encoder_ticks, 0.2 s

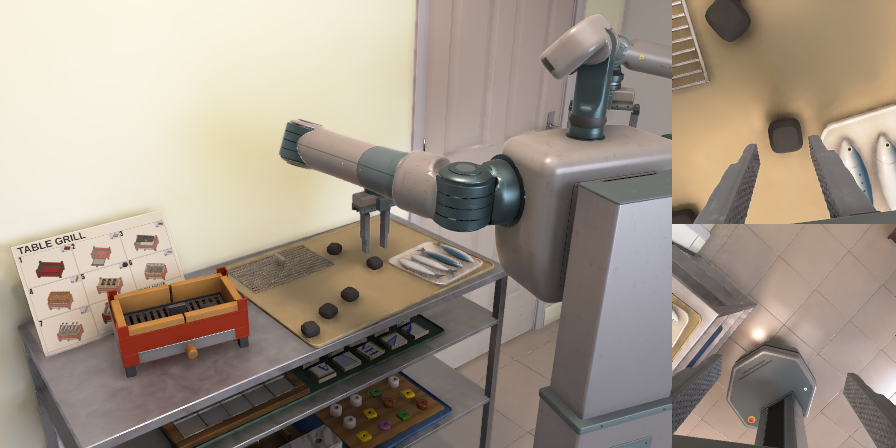R joints 121 67 -90 132 -62 103 -72, 394 -333 369, 0 0 -100, -64 -77 0, 128. L joints 94 30 -113 90 -86 69 74, 649 174 74, -1 1 -100, 25 -97 -1, 52. Torso joints 785. Base. Camera -904 812 873, 87 -29 -40, -32 -95 -1
3423,2810,1022,3549,1343,3215,1228,128,3119,2388,758,3076,1066,2834,2884,52,785,0,0,2048

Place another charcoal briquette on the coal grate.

3423,2810,1022,3549,1343,3215,1228,128,3107,2383,756,3071,1054,2821,2891,52,786,0,0,2048
